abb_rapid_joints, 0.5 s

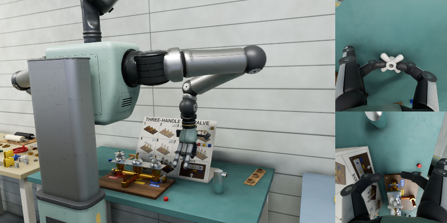R joints 99 57 -125 140 -68 -17 -12, 316 -256 137, 1 0 -100, -100 0 -1, 39, tips 0 -29 129, 23 100 131, 0 27 131, -23 103 129. L joints 75 78 -124 125 -47 -26 1, 267 354 14, -2 -4 -100, 59 81 -4, 16, tips 0 18 128, 23 -87 142, 0 -16 129, -23 -84 142. Torso joints 823. Base. Camera -732 -697 545, 88 45 -17, 45 -89 -4
T_ROB_R: MoveAbsJ [99.2,57.5,-124.6,140.1,-68.3,-17.4,-11.9], vmax, fine, tool0;
T_ROB_R: g_MoveTo 39.1;
T_ROB_R: Set_thumb [0.0,-29.3,128.6];
T_ROB_R: Set_index [23.0,100.3,131.3];
T_ROB_R: Set_middle [0.0,27.5,130.9];
T_ROB_R: Set_ring [-23.0,102.6,129.2];
T_ROB_L: MoveAbsJ [74.5,77.7,-124.0,125.0,-47.3,-26.5,0.8], vmax, fine, tool0;
T_ROB_L: g_MoveTo 16.3;
T_ROB_L: Set_thumb [0.0,18.1,128.1];
T_ROB_L: Set_index [23.0,-86.6,141.6];
T_ROB_L: Set_middle [0.0,-15.9,129.4];
T_ROB_L: Set_ring [-23.0,-84.0,142.3];
Set_torso [823.2];
Set_base [0.0,0.0,0.0];

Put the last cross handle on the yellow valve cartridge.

T_ROB_R: g_MoveTo 38.7;
T_ROB_R: Set_thumb [0.0,-29.6,128.7];
T_ROB_R: Set_index [23.0,103.2,128.4];
T_ROB_R: Set_middle [0.0,27.4,131.0];
T_ROB_R: Set_ring [-23.0,102.4,129.7];
T_ROB_L: MoveAbsJ [77.7,81.0,-121.5,129.2,-53.7,-25.3,3.4], vmax, fine, tool0;
T_ROB_L: g_MoveTo 1.3;
T_ROB_L: Set_thumb [0.0,8.1,123.1];
T_ROB_L: Set_index [23.0,-88.6,140.6];
T_ROB_L: Set_middle [0.0,1.1,120.4];
T_ROB_L: Set_ring [-23.0,-78.1,144.7];
